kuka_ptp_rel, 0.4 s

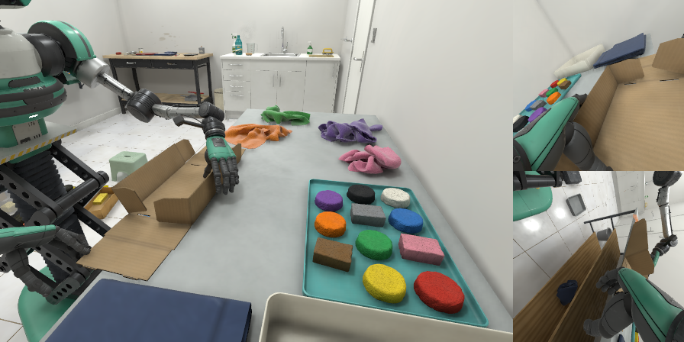R joints -22 53 15 116 83 -51 -100, 424 -330 799, 61 -11 -79, 6 99 -9, 62, tips 15 8 124, 21 86 125, 4 85 125, -12 86 122, -27 84 110. L joints 55 10 -35 61 65 -62 -33, 624 -2 838, -4 -26 -96, -60 78 -19, 96, tips 20 28 114, 22 -118 116, 4 -120 117, -12 -121 113, -28 -116 93. Torso joints 242. Base. Camera 879 -609 1228, -18 86 -47, 98 21 0

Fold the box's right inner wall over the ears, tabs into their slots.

R: PTP_REL {A1 4.66, A2 -6.39, A3 -6.28, A4 -6.92, A5 -0.03, A6 9.16, A7 -12.77}
R: GRIP(61.7)
R: SET_little({little_x -0.5, little_y -0.8, little_z 0.6})
L: PTP_REL {A1 0.79, A2 -0.65, A3 0.01, A4 -1.87, A5 0.34, A6 -0.06, A7 -0.87}
L: SET_thumb({thumb_x -2.8, thumb_y -1.0, thumb_z -0.1})
L: SET_index({index_x -0.1, index_y -1.1, index_z -1.0})
SET_base({forward -0.2, left -0.1, turn_left -0.05})
